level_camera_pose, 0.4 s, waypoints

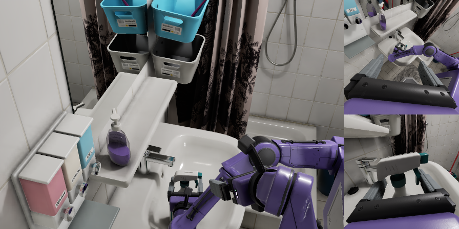R 54 1044 930, 10 9 99, 99 -6 -9, 86. L 139 626 565, -24 64 73, 94 -4 35, 94. Camera 1143, 0 62 78, 100 0 0
R514761482510509599599494491086 L535656391476564573594496535094

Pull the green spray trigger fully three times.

R513768482510508599599499490060 L535657391
